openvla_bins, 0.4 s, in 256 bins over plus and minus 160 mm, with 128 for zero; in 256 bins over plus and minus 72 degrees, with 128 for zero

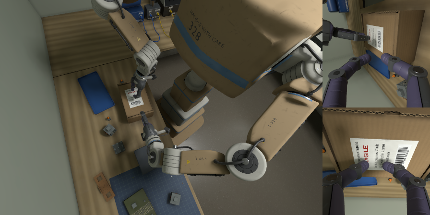R -147 -81 783, -38 43 82, 35 89 -31, 22, tips 0 -20 146, 0 18 146. L -89 44 695, -36 -59 73, 9 76 65, 15, tips 0 16 146, 0 -16 147. Base. Camera 828, 10 -36 -93

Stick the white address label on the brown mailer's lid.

133 150 135 128 128 128 44 128 129 128 128 128 128 130 130 125 128 128 128 31 128 128 128 128 128 128 128 128 128
